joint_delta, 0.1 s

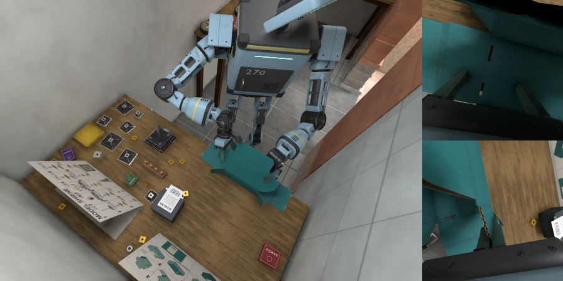R joints 71 47 -81 121 33 -75 13, 464 -182 129, 52 6 -85, 77 -46 44, 2. L joints 58 7 -57 69 35 -80 17, 527 34 16, 17 -10 -98, -51 -86 0, 98. Torso joints 486. Base. Camera 945 -275 1116, -50 2 -86, -5 100 6

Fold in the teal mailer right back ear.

R524508529434658542424498 L496495499474503522488499 T499 B500500500
